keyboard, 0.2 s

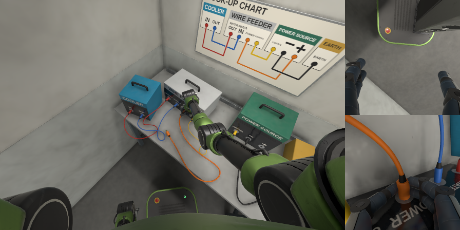R 92 890 596, -24 90 37, -65 -43 63, 15, tips 0 -15 144, 12 17 146, -12 18 146. L -223 1069 -98, 0 100 -2, 12 -2 -99, 126, tips 0 75 145, 12 -74 147, -12 -74 147. Base. Head -7 57. Camera 1815, 0 84 54, 100 0 0

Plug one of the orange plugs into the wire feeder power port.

R> d1 thumb 0 -31 17 index 0 25 10 middle 0 26 10
